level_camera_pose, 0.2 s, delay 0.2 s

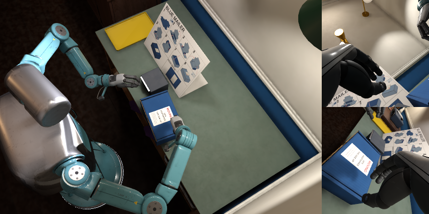R 89 1240 406, 11 99 5, -27 -2 96, 36, tips 15 21 124, 22 72 125, 4 73 125. L -109 1244 644, 89 46 -1, -46 89 0, 15, tips 15 -32 124, 22 -61 126, 4 -61 125. Base. Camera 1407, 1 92 39, 100 -1 0
R522810352511599505473498596036t500500500i500500500m500500500 L473811411589546499454589500015t500500500i500500500m500500500 B500500500

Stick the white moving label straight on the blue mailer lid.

done
